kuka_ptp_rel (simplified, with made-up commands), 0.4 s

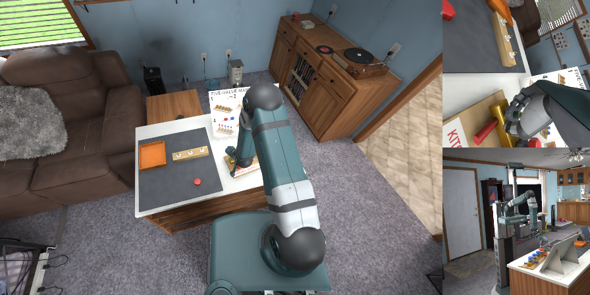R joints -12 59 121 -43 -35, 529 96 879, 25 -30 -92, 77 63 1, 31, tips 15 25 124, 24 70 125, 6 71 126. Torso joints 801. Base. Head 0 56. Camera 11 173 1744, 56 0 -83, 0 -100 0

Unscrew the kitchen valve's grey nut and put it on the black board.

PTP_REL {A1 -0.20, A2 0.63, A3 0.25, A4 -2.13, A5 -3.06}
GRIP(35.6)
SET_thumb({thumb_x -0.4, thumb_y -13.9, thumb_z 2.2})
SET_index({index_x 1.7, index_y 10.6, index_z 0.8})
SET_middle({middle_x -0.8, middle_y 11.3, middle_z 2.0})
